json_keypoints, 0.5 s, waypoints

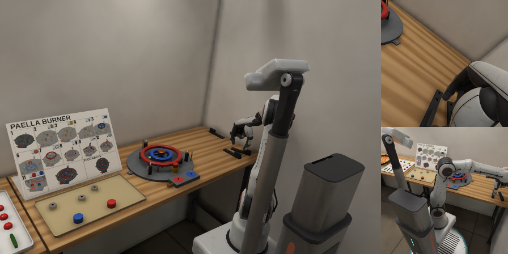R 489 -337 80, 0 1 -100, 99 12 0, 38, tips 22 25 177, 22 107 178, 8 62 106, -14 57 94, -30 56 84. Base. Camera -480 796 760, 72 -57 -39, -58 -81 12
{"arm": {"points": [488.6, -338.4, 199.7, 460.3, -340.2, 79.6, 517.7, -333.1, 79.9], "thumb": [21.7, 25.4, 176.7], "index": [21.7, 107.1, 177.9], "middle": [8.5, 62.0, 105.8], "ring": [-14.1, 57.0, 94.1], "little": [-29.9, 55.7, 84.4]}, "base": [0.0, 0.0, 0.000]}

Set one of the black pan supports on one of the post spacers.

{"arm": {"points": [487.2, -336.0, 172.1, 459.0, -338.8, 52.0, 516.3, -331.7, 52.3], "thumb": [21.7, 25.7, 176.7], "index": [21.5, 106.8, 178.1], "middle": [8.9, 62.1, 105.7], "ring": [-14.3, 57.4, 94.3], "little": [-30.2, 55.7, 84.1]}}
